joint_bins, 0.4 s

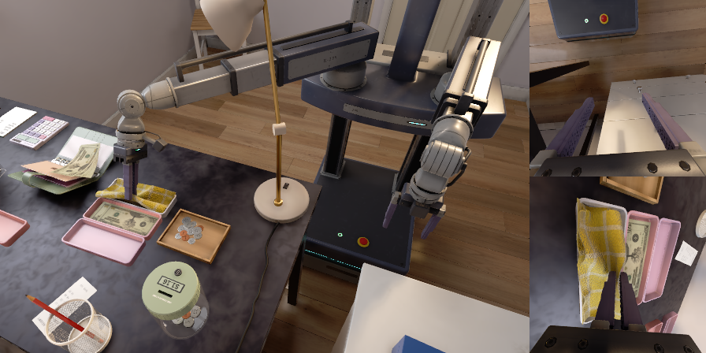R joints 42 113 127 21 -69 42, 645 -591 794, 49 2 -87, 87 4 49, 6. L joints -9 3 23 0 -90 9, 470 100 764, 0 0 -100, 0 100 0, 80. Torso joints 512. Camera 1011 -41 1443, -62 -27 -73, -38 93 -2

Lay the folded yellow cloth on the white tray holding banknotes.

129 127 126 131 130 126 56 128 128 128 128 128 128 255 128
